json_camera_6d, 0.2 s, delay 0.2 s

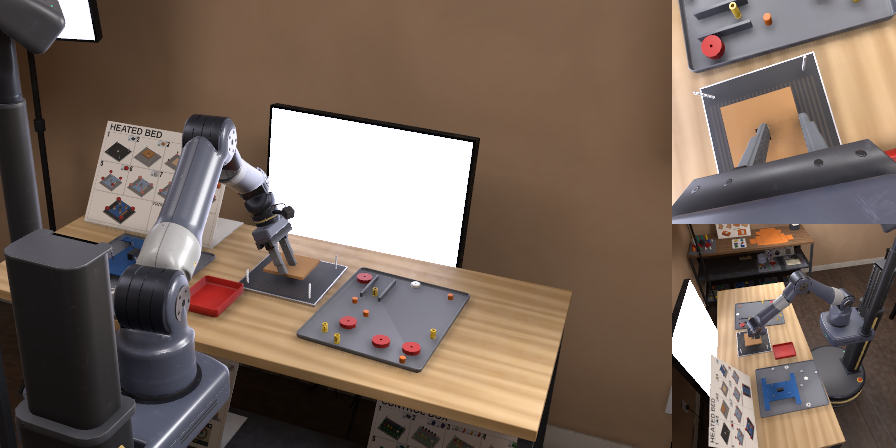R -123 104 1979, 37 90 23, -38 37 -85, 44. Base. Camera 976, 3 -91 -42
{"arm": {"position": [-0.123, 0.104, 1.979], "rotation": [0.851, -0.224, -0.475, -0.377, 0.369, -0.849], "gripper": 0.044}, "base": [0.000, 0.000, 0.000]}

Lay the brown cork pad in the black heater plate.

{"arm": {"position": [-0.123, 0.110, 1.982], "rotation": [0.848, -0.218, -0.483, -0.385, 0.374, -0.844], "gripper": 0.034}, "base": [0.000, 0.000, 0.000]}
